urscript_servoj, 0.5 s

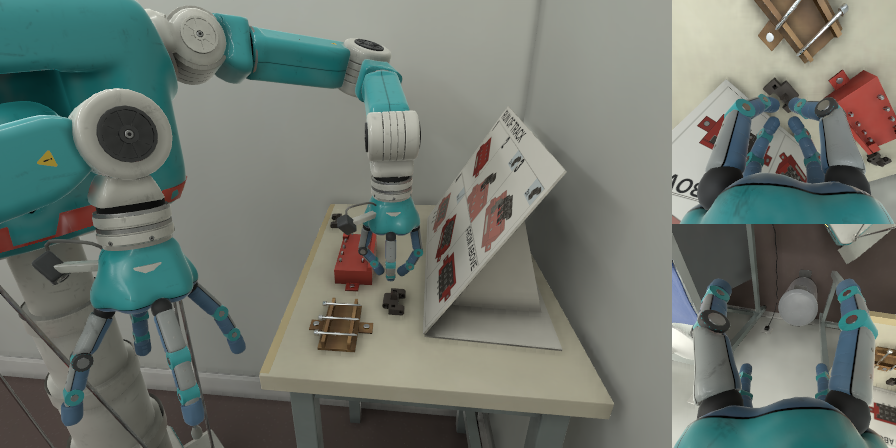R joints 75 7 -67 88 60 -104 0, 399 44 149, 19 -12 -97, 2 99 -12, 126, tips 0 -73 123, 72 0 123, 0 72 123, -72 0 123. L joints 23 79 -39 118 73 -78 84, 343 412 74, 0 0 -100, -75 -67 0, 19, tips 0 16 123, 16 0 123, 0 -16 123, -16 0 123. Torso joints 472. Base. Camera 724 -9 426, -70 57 -43, 65 76 -5
servoj([1.3073, 0.1156, -1.1632, 1.5316, 1.0493, -1.8218, -0.0077]) # right
rq_move(0) # right
set_thumb([0.000, -0.073, 0.123]) # right
set_index([0.072, 0.000, 0.123]) # right
set_middle([0.000, 0.072, 0.123]) # right
set_ring([-0.072, 0.000, 0.123]) # right
servoj([0.3934, 1.3835, -0.6813, 2.0654, 1.2780, -1.3655, 1.4593]) # left
rq_move(216) # left
set_thumb([0.000, 0.016, 0.123]) # left
set_index([0.016, 0.000, 0.123]) # left
set_middle([0.000, -0.016, 0.123]) # left
set_ring([-0.016, 0.000, 0.123]) # left
set_torso([0.472])
set_base([0.000, 0.000, 0.0000])

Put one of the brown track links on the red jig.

servoj([0.3731, 1.3516, -0.7056, 2.0320, 1.2313, -1.3368, 1.4474]) # left
rq_move(217) # left
set_base([0.000, 0.000, 0.0001])
